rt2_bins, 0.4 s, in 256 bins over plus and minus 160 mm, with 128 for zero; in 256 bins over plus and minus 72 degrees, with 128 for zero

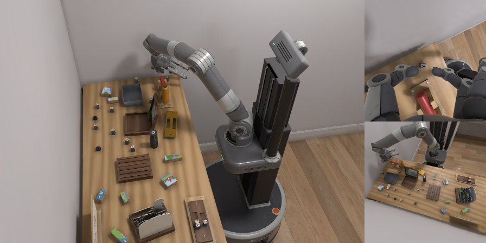R 351 -514 66, -30 -26 -92, -86 49 14, 29, tips 0 -27 158, 30 124 157, 0 25 160, -30 125 157. Base. Camera 613 1255 1433, -14 -69 -71, -98 19 1

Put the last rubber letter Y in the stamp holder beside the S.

0 128 127 108 128 128 128 223 128 132 127 128 126 130 128 121 125 128 126 129 128 128 128
